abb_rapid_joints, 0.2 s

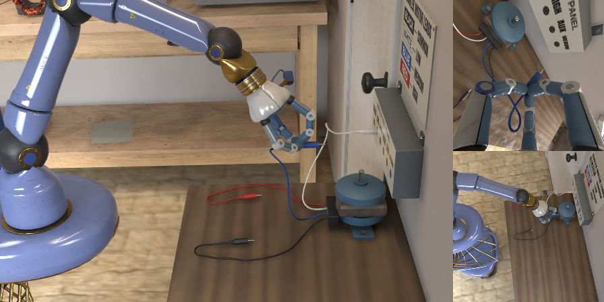R joints -37 24 -51 95 21 32 45, 657 -67 240, 60 -19 -78, 29 -85 43, 2, tips 0 -11 132, 7 4 129, -6 6 133. Torso joints 472. Base. Camera 592 -1232 885, -6 87 -49, 100 4 -6
MoveAbsJ [-36.6,24.2,-51.2,94.7,20.8,31.9,44.8], vmax, fine, tool0;
g_MoveTo 2.3;
Set_thumb [0.0,-10.6,132.3];
Set_index [7.4,3.7,129.3];
Set_middle [-6.3,5.9,133.4];
Set_torso [472.3];
Set_base [0.0,0.0,0.0];

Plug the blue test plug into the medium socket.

MoveAbsJ [-28.7,32.2,-46.8,85.0,25.1,32.1,43.4], vmax, fine, tool0;
g_MoveTo 0.0;
Set_thumb [0.0,-4.7,128.3];
Set_index [5.1,2.8,128.0];
Set_middle [1.2,-1.0,126.8];
Set_base [0.1,0.0,0.0];
